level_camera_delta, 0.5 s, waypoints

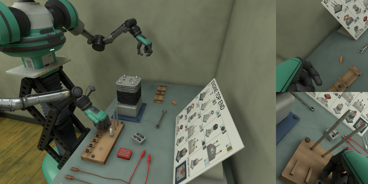R -187 555 609, 1 100 0, 94 -1 -35, 4, tips 18 32 107, 19 56 109, 6 44 68, -10 40 61, -21 39 55. L 39 309 1010, 0 100 0, -89 0 45, 10, tips 18 -29 106, 17 -64 108, 6 -43 74, -10 -40 66, -22 -39 59. Base. Camera 582, -1 49 87, 100 1 0

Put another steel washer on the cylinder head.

R492451516500502500496t500502498i501495498m500500498r500502497l500501498 L500500500500500500501t500501500i500500500m500500500r500500500l500500500 B500500500
